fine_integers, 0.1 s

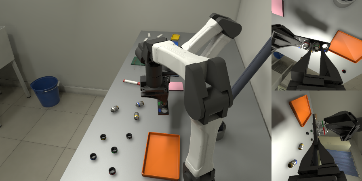R 222 -68 134, 25 94 -23, -3 24 97, 7. L 203 5 164, 2 -24 -97, -21 95 -24, 31. Camera 153 681 687, 19 -79 -59, -98 -22 -3
22198,-6836,13414,1915,23003,17991,736,20251,523,16372,3381,-30958,3780,3066

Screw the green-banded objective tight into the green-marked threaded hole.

22190,-6827,13442,1945,23009,18003,0,20258,421,16432,9245,-29240,3653,3066
